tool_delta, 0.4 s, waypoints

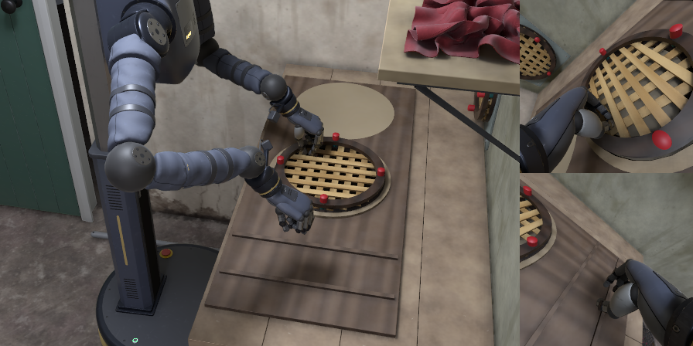R 75 1159 1210, 0 100 0, 98 0 -20, 14, tips 15 26 124, 15 67 126, 6 43 74, -10 40 66, -21 39 60. L 130 1242 1615, 0 100 1, -98 0 19, 0, tips 15 -38 124, 16 -56 125, 6 -44 74, -10 -40 66, -22 -39 59. Base. Camera 1285, 0 63 77, 100 1 0

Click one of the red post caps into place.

R500500500500500500501t500500500i500500500m500500500r500500499l500500500 L499502462500500500501t501500500i500499500m500500500r500500500l500500500 B500500500
